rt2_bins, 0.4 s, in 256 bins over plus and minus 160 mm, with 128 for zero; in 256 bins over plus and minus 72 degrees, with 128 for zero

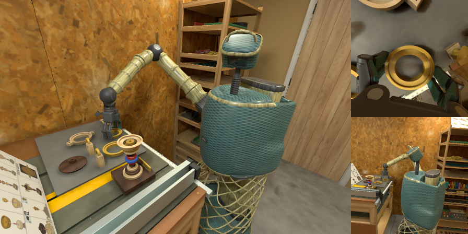R 693 -230 907, 0 0 -100, -51 -86 0, 101. Base. Camera 658 668 1401, -34 -84 -41, -93 36 4

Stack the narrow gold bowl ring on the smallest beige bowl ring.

0 127 132 160 128 128 130 48 128 128 128
